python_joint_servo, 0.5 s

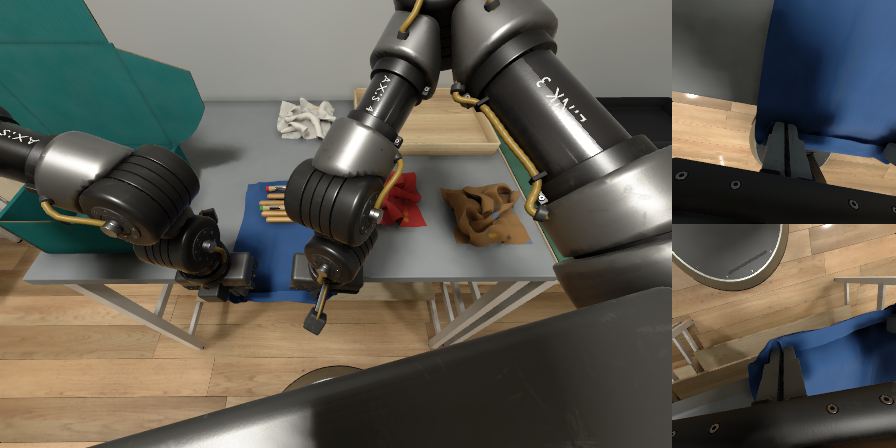R joints 107 -3 -117 138 -57 -21 59, 323 -32 5, 14 17 -98, 24 95 20, 2. L joints 101 15 -111 136 -67 -11 13, 361 109 7, 6 -9 -99, -26 -96 7, 2. Torso joints 629. Base. Head -14 55. Camera 120 -17 514, 56 -14 -82, -24 -97 0
right.servo_j([1.869, -0.058, -2.050, 2.411, -0.987, -0.365, 1.029])
right.gripper.move(0.002)
left.servo_j([1.763, 0.266, -1.943, 2.381, -1.161, -0.199, 0.228])
left.gripper.move(0.002)
torso.move(0.629)
base.move(0.000, 0.000, 0.000)
head.move(-0.243, 0.961)

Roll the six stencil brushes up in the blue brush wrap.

right.servo_j([1.869, -0.057, -2.050, 2.411, -0.987, -0.366, 1.028])
right.gripper.move(0.030)
left.gripper.move(0.030)
